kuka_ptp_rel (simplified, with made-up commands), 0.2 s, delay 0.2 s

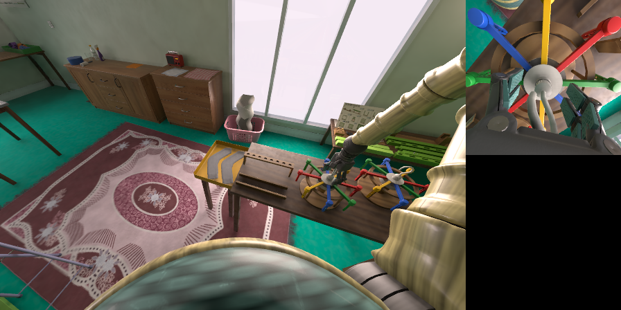R joints 137 37 -21 108 -30 -20 -105, 564 -616 175, 1 -1 -100, 100 4 1, 80. Torso joints 776. Base. Head -8 46. Camera 130 -13 871, 69 -9 -72, -14 -99 0

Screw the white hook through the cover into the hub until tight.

PTP_REL {A1 1.64, A2 3.91, A3 2.04, A4 -0.26, A5 -8.64, A6 -3.03, A7 -14.11}
GRIP(46.3)
